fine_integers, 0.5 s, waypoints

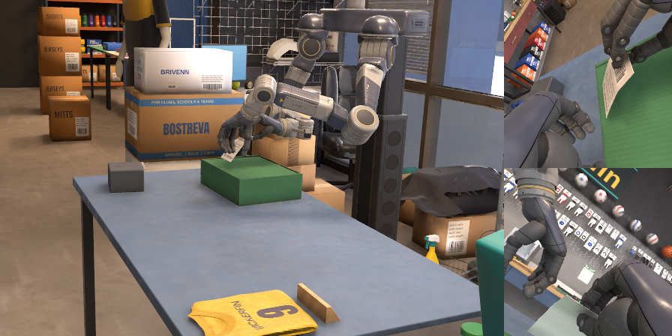R 461 42 985, 85 4 -53, 52 3 85, 0, tips 15 41 123, 21 52 124, 4 52 122, -12 51 120, -28 53 109. L 529 140 962, 1 -2 -100, -35 94 -2, 36, tips 15 -21 125, 21 -73 126, 4 -72 125, -13 -73 122, -27 -75 109. Base. Camera 1347 1957 1385, -42 -88 -23, -91 42 3
46065,4236,98466,15697,16478,9162,0,1458,4114,12280,2057,5209,12412,418,5242,12247,-1222,5058,12031,-2775,5299,10945,52916,14030,96194,-5516,30825,-363,3636,1496,-2123,12462,2074,-7276,12553,385,-7242,12495,-1263,-7314,12205,-2748,-7515,10887,0,0,0

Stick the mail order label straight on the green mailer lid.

43835,4883,97641,15678,16639,9134,0,1391,4942,11975,2023,4499,12089,449,4782,11991,-1222,5064,12029,-2770,5295,10945,53000,13369,95935,-5236,30970,-271,3595,1507,-2119,12467,2075,-7269,12555,382,-7234,12499,-1266,-7304,12207,-2755,-7532,10887,-3,0,0
